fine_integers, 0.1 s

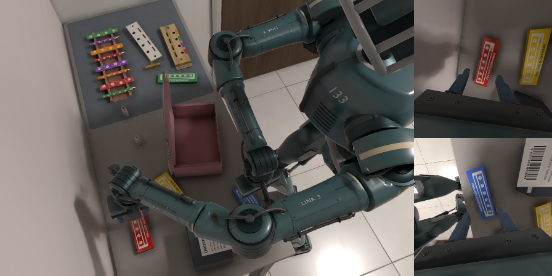R 290 148 98, -1 -1 -100, 93 37 -1, 58. L 631 183 100, 14 4 -99, -95 -27 -14, 58. Base. Camera 427 488 1023, -2 -50 -87, -100 8 -3
29008,14835,9803,17557,26019,-210,5813,63082,18314,9953,-24177,18180,-1278,5833,0,0,0

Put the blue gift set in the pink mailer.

28643,16194,9303,17029,26465,-68,5813,63131,18332,9947,-24184,18180,-1285,5833,1,-2,0
